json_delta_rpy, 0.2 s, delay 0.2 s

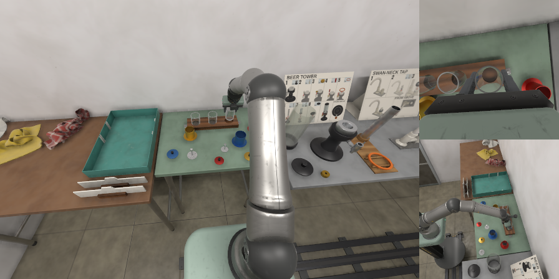R 751 -52 105, 36 -2 -93, -5 -100 0, 55. Base. Camera 10 143 725, 64 -6 -76, -9 -100 0

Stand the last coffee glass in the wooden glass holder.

{"arm": {"position": {"x": 0.0, "y": 0.3, "z": -0.6}, "grip": 0.41}}
